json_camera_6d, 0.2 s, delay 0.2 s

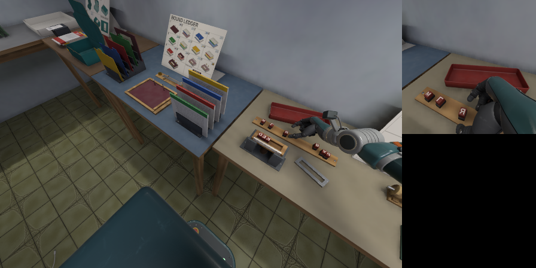R 393 -14 629, -49 25 84, 52 -69 51, 30, tips 15 16 124, 15 78 126, 6 43 74, -10 40 66, -22 39 59. Base. Camera 564, 0 -59 -81
{"arm": {"position": [0.393, -0.014, 0.629], "rotation": [-0.702, -0.681, -0.210, 0.517, -0.690, 0.507], "gripper": 0.030, "thumb": [0.015, 0.016, 0.124], "index": [0.015, 0.078, 0.126], "middle": [0.006, 0.043, 0.074], "ring": [-0.010, 0.040, 0.066], "little": [-0.022, 0.039, 0.059]}, "base": [0.000, 0.000, 0.000]}

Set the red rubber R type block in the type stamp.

{"arm": {"position": [0.391, -0.015, 0.643], "rotation": [-0.709, -0.672, -0.213, 0.508, -0.696, 0.507], "gripper": 0.024, "thumb": [0.015, 0.020, 0.124], "index": [0.015, 0.073, 0.126], "middle": [0.006, 0.044, 0.073], "ring": [-0.010, 0.040, 0.066], "little": [-0.021, 0.039, 0.059]}, "base": [0.000, 0.000, 0.000]}
